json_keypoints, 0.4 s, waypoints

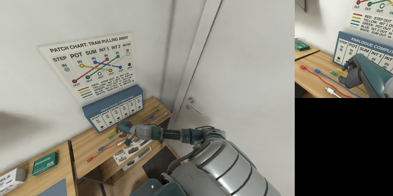R 439 -28 120, 22 47 -85, 93 16 33, 8, tips 15 30 124, 15 63 125, 6 44 75, -10 41 66, -22 40 59. Base. Camera 104 -29 735, 59 -38 -71, -54 -84 0
{"arm": {"points": [412.5, -84.7, 222.1, 426.1, -30.2, 115.1, 452.4, -25.5, 124.6], "thumb": [14.9, 29.9, 124.1], "index": [15.2, 62.9, 125.2], "middle": [6.2, 43.7, 74.5], "ring": [-10.4, 40.7, 65.6], "little": [-21.7, 39.5, 59.5]}, "base": [0.0, 0.0, 0.000]}

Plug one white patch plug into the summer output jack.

{"arm": {"points": [388.5, -89.0, 165.2, 371.7, -24.4, 64.5, 400.4, -24.0, 64.0], "thumb": [14.5, 29.4, 124.3], "index": [14.8, 63.2, 125.0], "middle": [6.3, 43.6, 74.9], "ring": [-10.5, 40.6, 65.7], "little": [-21.4, 39.6, 59.5]}, "base": [0.1, -0.1, 0.000]}
